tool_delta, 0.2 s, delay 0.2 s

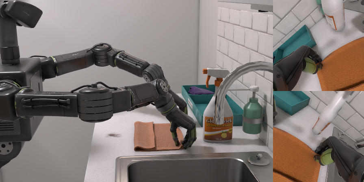R 149 513 1231, -6 99 8, 100 6 0, 8, tips 15 33 124, 21 55 126, 4 57 125, -12 57 122, -28 58 109. L 150 513 1437, -7 100 -6, -100 -7 -2, 8, tips 15 -35 124, 21 -56 126, 4 -59 125, -12 -57 122, -28 -58 109. Base. Camera 1438, 0 25 97, 100 2 0

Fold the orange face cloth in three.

R499494504501500500492t500508500i500492499m500492500r500492500l501492500 L500506504499500500492t500494500i500508499m500508500r500508500l500509500 B500500500
